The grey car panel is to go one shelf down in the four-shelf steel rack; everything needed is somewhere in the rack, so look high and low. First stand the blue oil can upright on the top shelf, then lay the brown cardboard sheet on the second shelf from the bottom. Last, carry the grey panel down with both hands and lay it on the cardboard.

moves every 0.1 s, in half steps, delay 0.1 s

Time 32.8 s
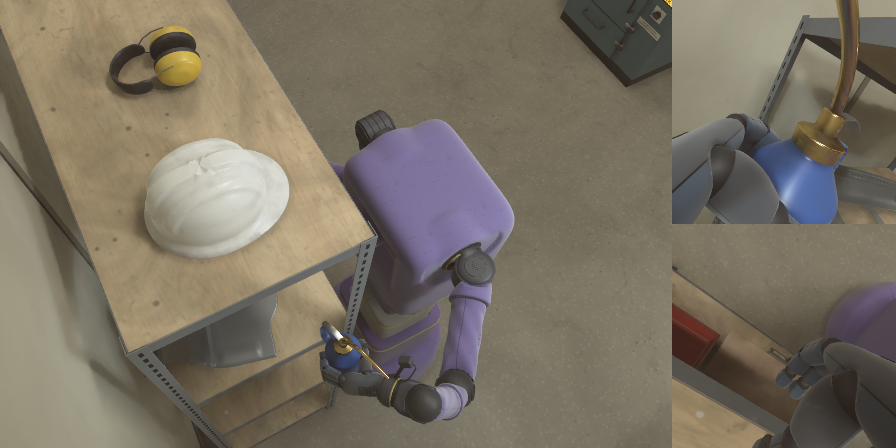C563 R467999540419545461545589509050t517508606i526573606m507573606e548934519 L515808330462541583591500541071t517509604i526423607m507423607e585855323

hold
hold
R501494502e497494497 L504490505e494498502
R501486502e497486497 L504482505e493490503
R500476500e497478497 L503474503e493480503
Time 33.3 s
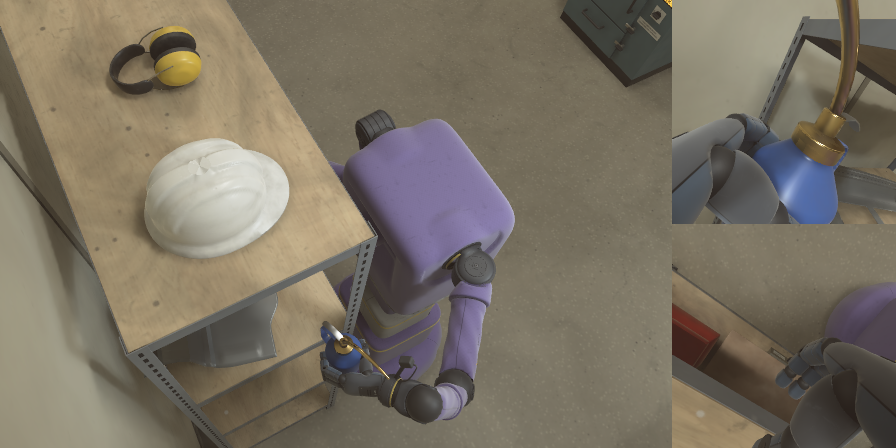C563 R467999540419545461545589509050t517508606i526573606m507573606e548934518 L515807330462541583591500542071t517509604i526423607m507423607e585855324

R501468502e496470495 L503466503e495470504
R501460502e498462494 L503456503e495462504
R503452501e500458496 L502448504e493454505
R503446501e502458495 L502442504e491448506
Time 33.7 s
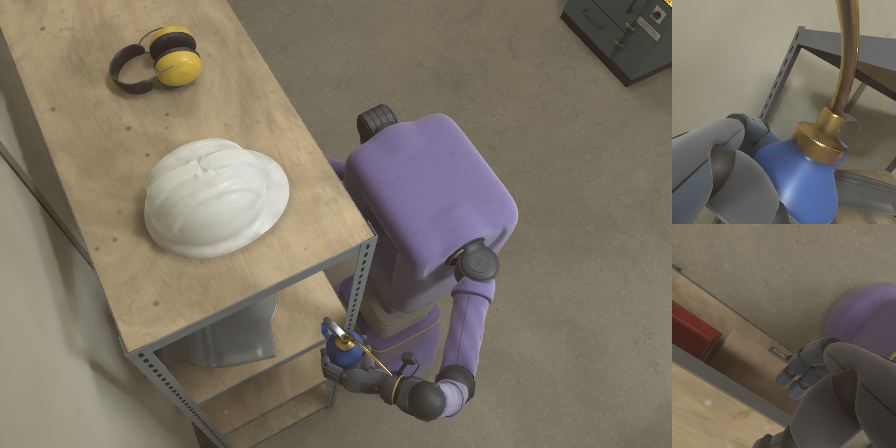C563 R467999540419545461545589509050t517508606i526573606m507573606e547928518 L515800330462541583591500542071t517509604i526423607m507423607e584849324

R501450502e500460496 L502446504e491450506
R501454502e498460496 L503452503e495456504
R501456502e499460498 L503454503e497460503
R501460502e497460499 L502458504e499462503
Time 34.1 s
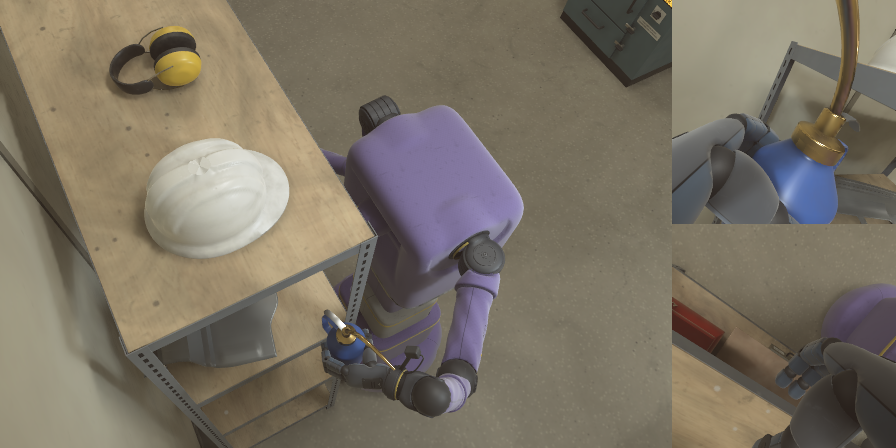C563 R467990540419545461545589509050t517508606i526573606m507573606e548919517 L515789330462541583591500541071t517509604i526423607m507423607e583838325

R501460502e497460499 L502456504e497460503
R501458502e497460499 L502456504e497460503
R501460502e497460499 L503458503e499462503
R501458502e499460498 L503456503e496460502
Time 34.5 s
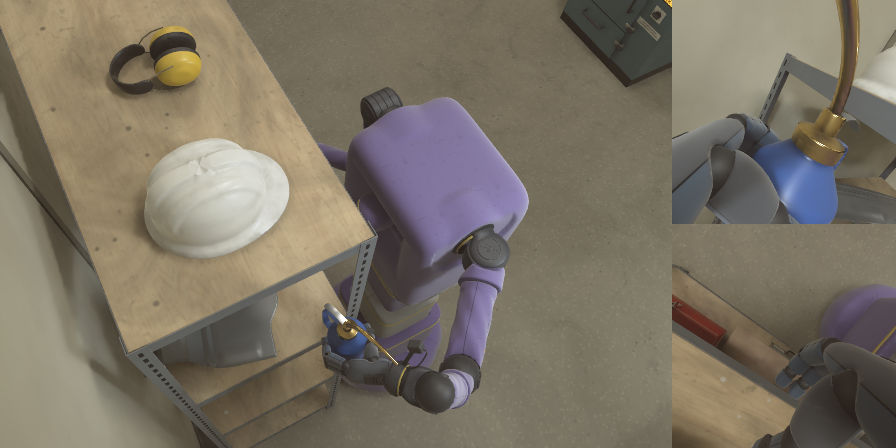C563 R467982540419545461545589509050t517508606i526573606m507573606e548910516 L515781330462541583591500541071t517509604i526423607m507423607e582830326

R501458502e499460498 L502454504e496458502
R503460501e498460496 L502456504e496460502
R501460502e497460497 L503458501e498462501
R501460502e497460499 L503458501e498462501
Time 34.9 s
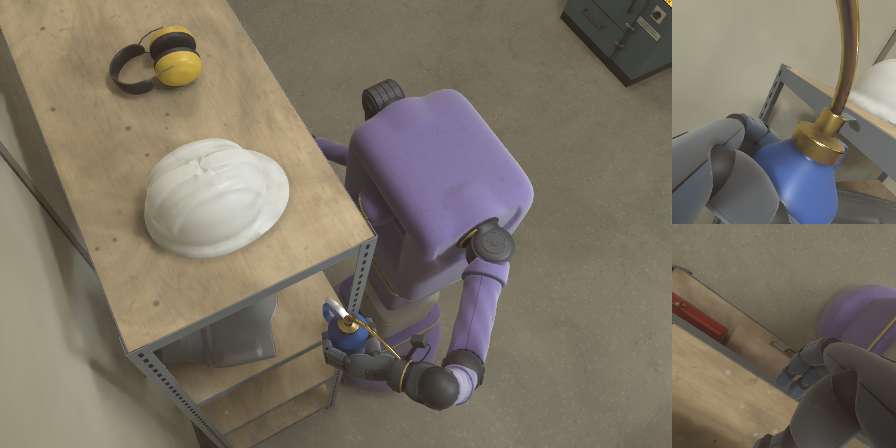C563 R467973540419545461545589509050t517508606i526573606m507573606e547901516 L515772330462541583591500541071t517509604i526423607m507423607e582821326

R501458502e499460498 L503456503e496460502
R501458502e499460498 L502456504e496460502
R501460502e497460497 L502458504e498462501
R501460502e497458497 L502456504e498460501
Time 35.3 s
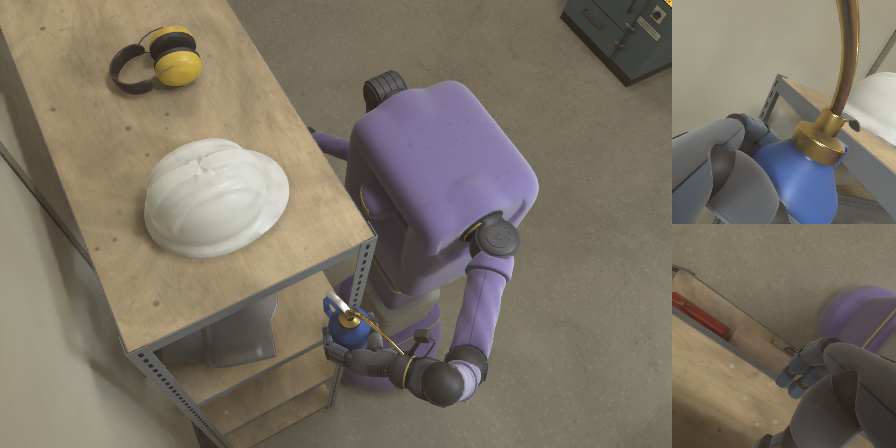C563 R467965540419545461545589509050t517508606i526573606m507573606e547893516 L515764330462541583591500541071t517509604i526423607m507423607e582813326

R503460501e497458499 L503456503e498460501
R503456501e499458498 L503454503e496458502
R501456502e498458496 L503454503e496458502
R501456502e497458497 L502454504e496458502
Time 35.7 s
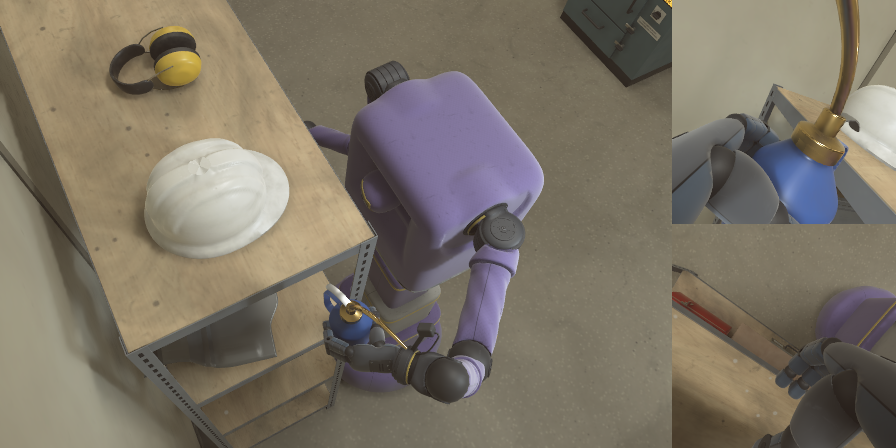C563 R467956540419545461545589509050t517508606i526573606m507573606e547884515 L515755330462541583591500541071t517509604i526423607m507423607e581804327

R501456502e497458497 L502454504e496458502
R503456503e498458496 L502452504e494458502
R502460504e497458497 L503456503e496460502
R501468502e493458499 L504464505e498468501
